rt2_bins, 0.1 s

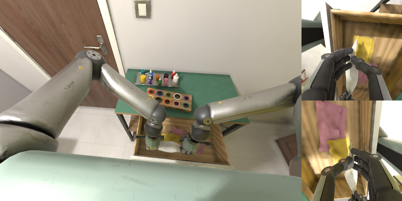R 282 -178 807, -5 0 -100, -100 1 5, 1, tips 0 -7 143, 23 6 146, 0 12 147, -23 6 145. L 285 7 806, -4 -1 -100, 100 -1 -4, 0, tips 0 7 144, 23 -6 145, 0 -11 147, -23 -5 145. Base. Head 5 56. Camera 126 5 1491, 55 5 -83, 9 -100 0

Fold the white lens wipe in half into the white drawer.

0 128 128 124 128 128 128 255 128 128 128 128 128 128 128 128 128 128 128 128 128 128 124 128 128 128 254 128 128 128 128 128 128 128 128 128 128 128 128 128 128 128 128 128
